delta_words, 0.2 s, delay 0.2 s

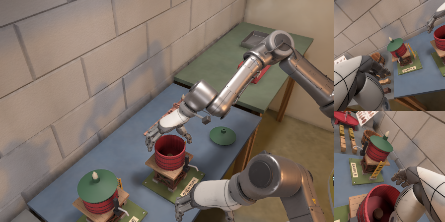R 6 756 704, 0 100 -5, -99 -1 -17, 104, tips 7 -22 127, 25 125 127, 7 125 128, -11 126 123. L 93 639 369, 0 100 0, 97 0 -24, 104, tips 9 10 133, 25 -112 135, 6 -113 135, -11 -113 131. Base. Camera 969, 0 64 77, 100 1 0

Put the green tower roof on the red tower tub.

R right 54 up 26 away 54 tipaway 1 ccw 5t501511506i500487508m500486507r500486508 L right 1 up 1 B500500500
